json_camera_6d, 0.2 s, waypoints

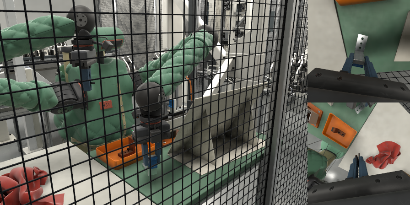R -217 -51 846, 3 96 28, -4 28 -96, 4. L -6 183 821, 2 96 28, 93 -12 35, 30. Camera 1310, -2 -96 -28
{"right": {"position": [-0.217, -0.051, 0.846], "rotation": [0.999, -0.015, -0.045, -0.039, 0.280, -0.959], "gripper": 0.004}, "left": {"position": [-0.006, 0.183, 0.821], "rotation": [-0.367, -0.249, 0.896, 0.930, -0.122, 0.347], "gripper": 0.030}}

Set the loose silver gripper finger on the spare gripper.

{"right": {"position": [-0.217, -0.052, 0.846], "rotation": [0.999, -0.015, -0.044, -0.038, 0.279, -0.959], "gripper": 0.000}, "left": {"position": [0.000, 0.145, 0.859], "rotation": [-0.595, -0.210, 0.776, 0.803, -0.183, 0.567], "gripper": 0.000}}
